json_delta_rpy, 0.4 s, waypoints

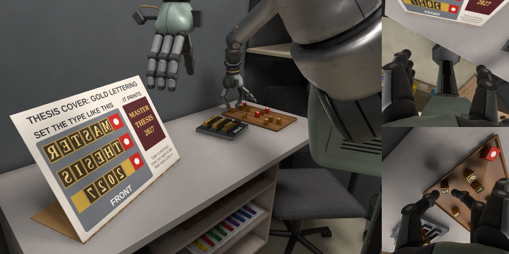R 447 -645 896, -5 -4 -100, -82 -57 7, 23, tips 0 -21 145, 23 99 133, 0 19 146, -23 102 129. L 408 51 1179, 0 0 -100, 0 -100 0, 126, tips 0 76 145, 23 -74 147, 0 -74 147, -23 -74 147. Base. Camera 147 613 1316, 35 -85 -39, -92 -38 1

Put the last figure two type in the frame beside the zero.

{"right": {"position": {"x": -0.5, "y": 0.2, "z": -11.3}, "rotation": {"roll": -0.2, "pitch": -0.2, "yaw": -0.6}, "thumb": {"thumb_x": 0.0, "thumb_y": 0.3, "thumb_z": -0.8}, "index": {"index_x": 0.0, "index_y": 4.0, "index_z": -3.9}, "middle": {"middle_x": 0.0, "middle_y": 0.1, "middle_z": -0.1}, "ring": {"ring_x": 0.0, "ring_y": 0.1, "ring_z": -0.1}}, "left": {"position": {"x": -0.2, "y": -0.1, "z": 0.1}, "rotation": {"roll": -0.1, "pitch": -0.1, "yaw": 0.0}}, "base": {"forward": 0.0, "left": 0.1, "turn_left": 0.0}}
